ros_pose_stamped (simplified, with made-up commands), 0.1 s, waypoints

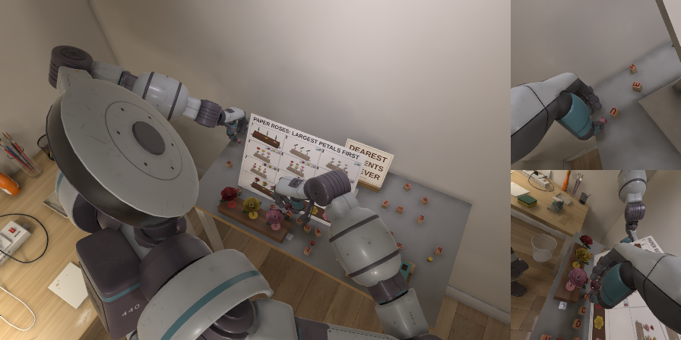R 438 23 162, 1 3 -100, -12 99 3, 22, tips 21 37 153, 33 80 154, 9 78 154. L 545 454 58, 0 0 -100, -93 -36 0, 27, tips 22 -35 153, 34 -82 155, 9 -82 154. Base. Camera 53 -397 1200, 31 48 -82, 77 -63 -8
right_pose: {position: {x: 0.4378, y: 0.0233, z: 0.1623}, orientation: {x: -0.061, y: 0.998, z: 0.015, w: 0.006}}
right_gripper: {position: 0.0216}
right_thumb: {thumb_x: 0.0215, thumb_y: 0.0369, thumb_z: 0.1529}
right_index: {index_x: 0.0334, index_y: 0.0799, index_z: 0.1544}
right_middle: {middle_x: 0.0091, middle_y: 0.0780, middle_z: 0.1542}
left_pose: {position: {x: 0.5447, y: 0.4540, z: 0.0584}, orientation: {x: 0.825, y: -0.565, z: 0.000, w: 0.002}}
left_gripper: {position: 0.0270}
left_thumb: {thumb_x: 0.0215, thumb_y: -0.0347, thumb_z: 0.1527}
left_index: {index_x: 0.0339, index_y: -0.0822, index_z: 0.1549}
left_middle: {middle_x: 0.0091, middle_y: -0.0819, middle_z: 0.1540}
base: {forward: 0.0000, left: 0.0000, turn_left: 0.000}

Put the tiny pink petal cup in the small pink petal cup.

right_pose: {position: {x: 0.3973, y: 0.0431, z: 0.1536}, orientation: {x: -0.091, y: 0.996, z: 0.017, w: 0.002}}
right_gripper: {position: 0.0204}
right_thumb: {thumb_x: 0.0211, thumb_y: 0.0369, thumb_z: 0.1528}
right_index: {index_x: 0.0331, index_y: 0.0791, index_z: 0.1543}
right_middle: {middle_x: 0.0091, middle_y: 0.0772, middle_z: 0.1547}
left_pose: {position: {x: 0.5455, y: 0.4529, z: 0.0547}, orientation: {x: 0.824, y: -0.566, z: 0.000, w: 0.000}}
left_gripper: {position: 0.0269}
left_thumb: {thumb_x: 0.0218, thumb_y: -0.0349, thumb_z: 0.1527}
left_index: {index_x: 0.0339, index_y: -0.0826, index_z: 0.1549}
base: {forward: -0.0001, left: -0.0001, turn_left: 0.000}
